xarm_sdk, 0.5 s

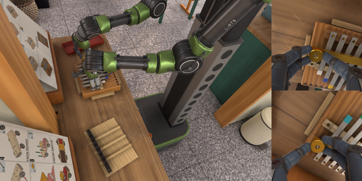R 538 -182 84, -1 1 -100, -62 78 1, 19, tips 0 -19 144, 12 18 147, -12 17 146. L 536 6 85, -1 1 -100, 16 -99 -1, 19, tips 0 19 145, 12 -17 147, -12 -17 147. Base. Camera 618 556 808, -30 -51 -81, -92 36 12
right.set_servo_cartesian([537.7, -181.5, 84.3, 179.3, -0.3, -141.4])
right.set_gripper_position(127)
right.move_thumb(0.0, -18.6, 144.5)
right.move_index(11.5, 17.8, 146.5)
right.move_middle(-11.5, 16.8, 146.1)
left.set_servo_cartesian([536.1, 5.9, 85.1, -179.5, 0.7, 9.2])
left.set_gripper_position(126)
left.move_thumb(0.0, 18.8, 145.1)
left.move_index(11.5, -17.3, 146.8)
left.move_middle(-11.5, -16.7, 146.6)
base.move(0.0, 0.0, 0.0)

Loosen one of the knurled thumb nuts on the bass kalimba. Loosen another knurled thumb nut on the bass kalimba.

right.set_servo_cartesian([538.3, -181.4, 85.6, 180.0, -0.2, -97.9])
right.set_gripper_position(29)
right.move_thumb(0.0, -12.6, 142.5)
right.move_index(11.5, 12.8, 144.5)
right.move_middle(-11.5, 12.8, 144.1)
left.set_servo_cartesian([537.2, 6.6, 86.5, -180.3, -0.1, 52.0])
left.set_gripper_position(29)
left.move_thumb(0.0, 11.9, 143.1)
left.move_index(11.5, -12.2, 144.7)
left.move_middle(-11.5, -11.6, 144.6)
base.move(-0.1, 0.0, 0.0)
